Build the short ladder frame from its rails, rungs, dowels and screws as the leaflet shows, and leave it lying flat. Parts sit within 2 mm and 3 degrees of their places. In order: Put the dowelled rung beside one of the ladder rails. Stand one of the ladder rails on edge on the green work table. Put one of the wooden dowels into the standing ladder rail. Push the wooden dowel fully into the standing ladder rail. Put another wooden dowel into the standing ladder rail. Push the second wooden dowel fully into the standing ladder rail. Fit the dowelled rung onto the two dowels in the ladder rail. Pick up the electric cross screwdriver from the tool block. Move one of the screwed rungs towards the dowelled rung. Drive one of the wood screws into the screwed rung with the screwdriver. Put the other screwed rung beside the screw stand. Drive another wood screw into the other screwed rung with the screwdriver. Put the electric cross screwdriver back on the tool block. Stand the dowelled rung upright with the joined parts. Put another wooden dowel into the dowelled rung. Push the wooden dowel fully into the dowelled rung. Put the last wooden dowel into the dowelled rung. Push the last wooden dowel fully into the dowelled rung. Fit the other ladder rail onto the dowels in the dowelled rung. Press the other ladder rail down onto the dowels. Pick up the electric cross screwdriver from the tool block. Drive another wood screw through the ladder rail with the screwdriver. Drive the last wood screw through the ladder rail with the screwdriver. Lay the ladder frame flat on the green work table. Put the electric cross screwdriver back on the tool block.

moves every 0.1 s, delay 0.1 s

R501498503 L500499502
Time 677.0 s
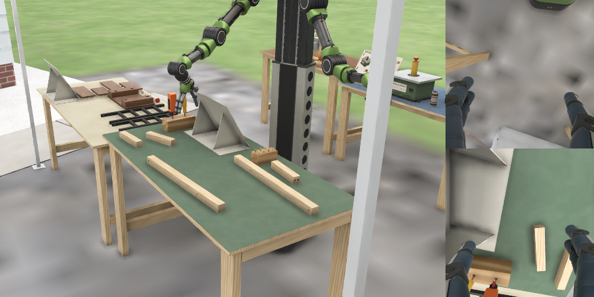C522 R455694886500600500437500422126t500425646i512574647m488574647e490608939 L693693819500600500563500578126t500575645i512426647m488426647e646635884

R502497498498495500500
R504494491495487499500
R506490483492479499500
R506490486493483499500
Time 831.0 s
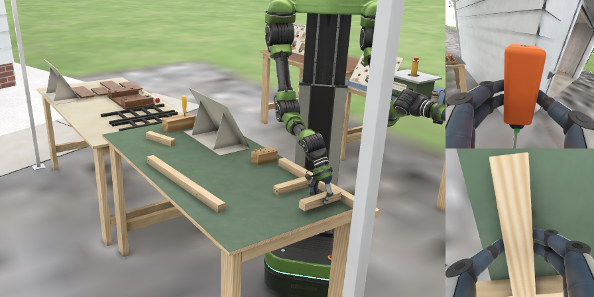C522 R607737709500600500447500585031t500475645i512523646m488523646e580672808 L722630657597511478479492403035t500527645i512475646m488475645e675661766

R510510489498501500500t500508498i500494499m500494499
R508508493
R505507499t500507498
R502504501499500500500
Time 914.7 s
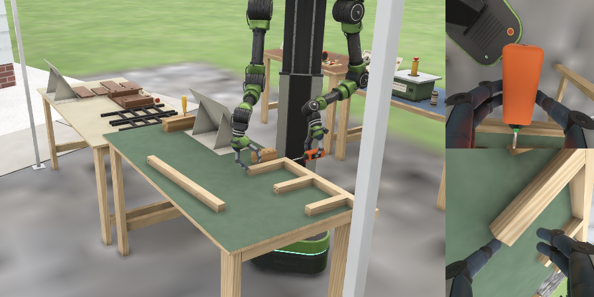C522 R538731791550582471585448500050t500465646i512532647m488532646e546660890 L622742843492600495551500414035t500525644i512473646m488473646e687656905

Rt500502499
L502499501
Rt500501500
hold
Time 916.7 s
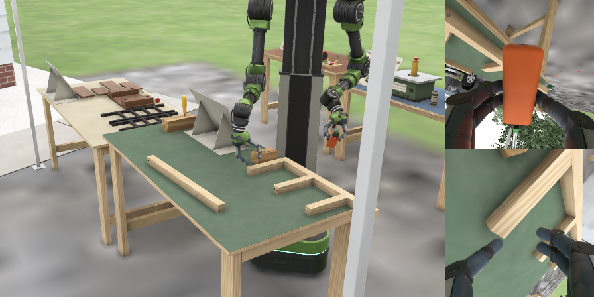C522 R539728791550582471585448500048t500467646i512532647m488532646e546660890 L641706813473553420596525484035t500526644i512473646m488473646e688648927

L515458464477478522500
L515459464477479523500
L516459464477480523500
L516459464477481523500
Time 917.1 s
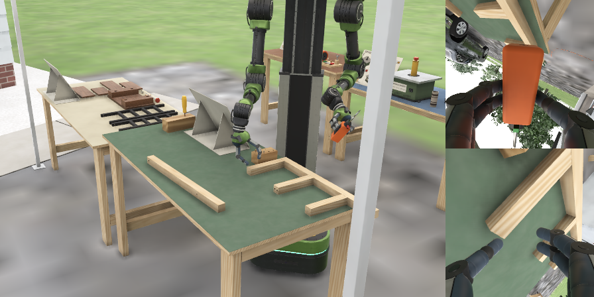C522 R539728791550582471585448500048t500467646i512532647m488532646e546660890 L646691800486523404588547499035t500526644i512473646m488473646e681651925

L517459464476481523500
L517460463476482524500
L517461463476483524500
L518462463476484524500
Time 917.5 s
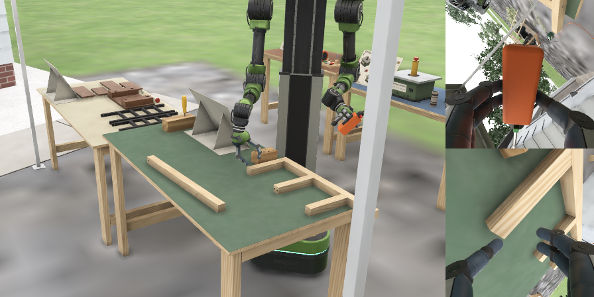C522 R539728791550582471585448500048t500467646i512532647m488532646e546660890 L653676786506493400572570499035t500526644i512473646m488474646e673655918

L518461463475484524500
L519462463475485525500
L519462463475486525500
L519463463475487525500
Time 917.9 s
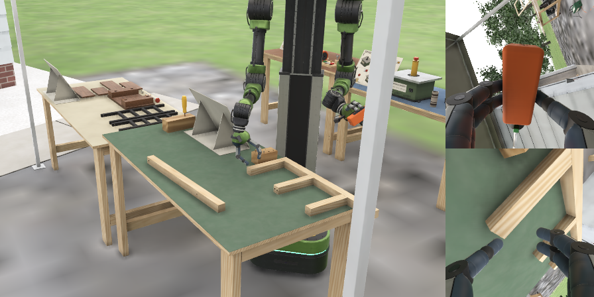C522 R539728791550582471585448500048t500467646i512532647m488532646e546660890 L660663773529469409550586487035t500526644i512473646m488474646e665660905

R500497500 L520463463475487525500
R500487497498500501500 L520463463475488525500
R499474493496500502500 L521463464475488526500
R498458489493500504500 L522464464474489526500
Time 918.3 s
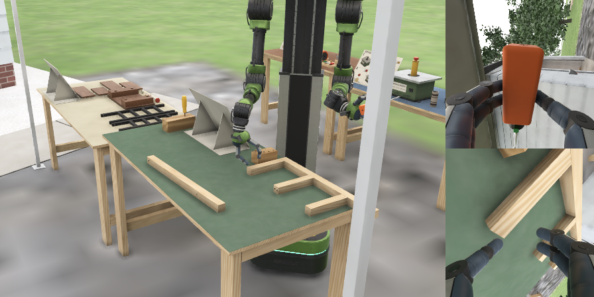C522 R538726790549582470586448501048t500467646i512532647m488532646e546660891 L667650760553456428527590466035t500526644i512473646m488474646e658662887

R497447486491499506500 L522464465474489526500
R497439484489499507500 L522464465474490526500
R497437484488498508500 L522463466475491526500
R497436484487498508500 L522464466475492526500
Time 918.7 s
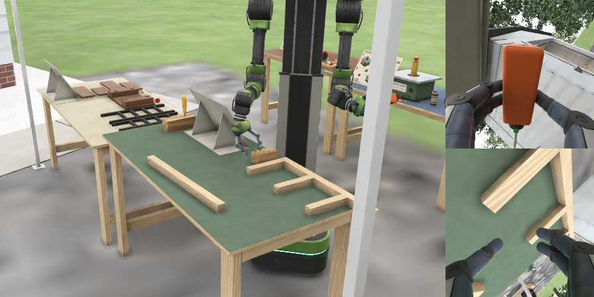C522 R537708785544581462589455506048t500467646i512532647m488532646e547660892 L676638748575456451507580440035t500526644i512473646m488474646e654660867

R496435484487498508500 L523464467474493526500
R496435484486499508500 L522464468474493527500
R496435484487499507500 L522464469474493527500
R497435485487499507500 L521464470474494527500
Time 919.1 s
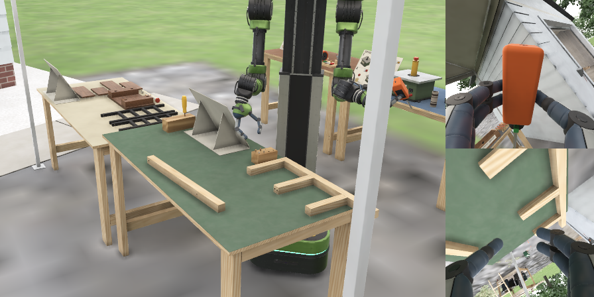C522 R536685778537578450593466514048t500467646i512532647m488532646e547660891 L684626737591470470492557418035t500526644i512473646m488474646e651653848

R497435486488499506500 L521464472474494526500
R497435487489500506500 L521464473475495526500
R497437488490501504500 L520465475475495526500
R497445489492501503500 L517470479478496523500
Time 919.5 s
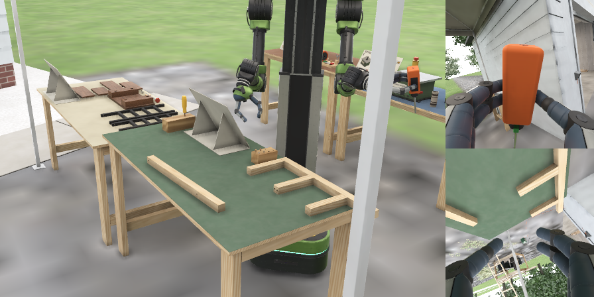C522 R535663773532573439595475519048t500467646i512532647m488532646e546658885 L692615727598493484486525404035t500526644i512473646m488473646e651644832

R498456492494501502500 L512476483482497519500
R499473496496500501500 L507484491489499511500
R499486499 L503491497
hold
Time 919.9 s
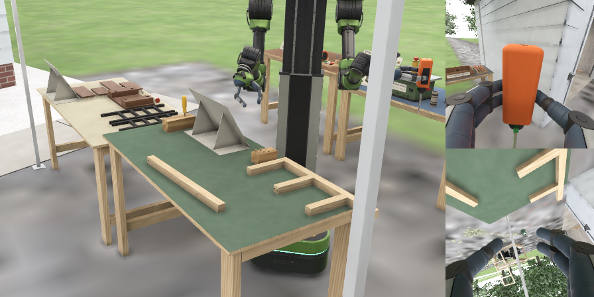C522 R534649769529569434596478520048t500467646i512532647m488532646e546657880 L697608721599511487487502401035t500526644i512473646m488473646e652638824

hold
hold
Lt500467485i500531487m500531487
hold
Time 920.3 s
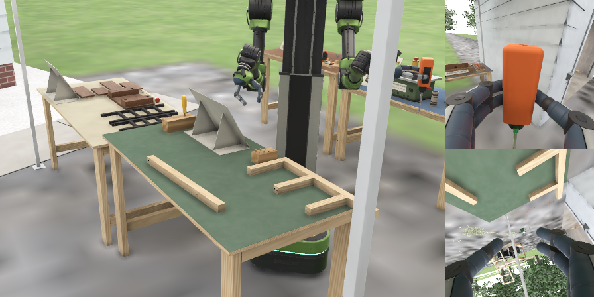C522 R534649769530569434596478520048t500467646i512532647m488532646e546657879 L697608721599510486486501401035t500526644i512473646m488474646e652638825

hold
L499498502
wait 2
B498499499
B494498498
B488496495
B481493493
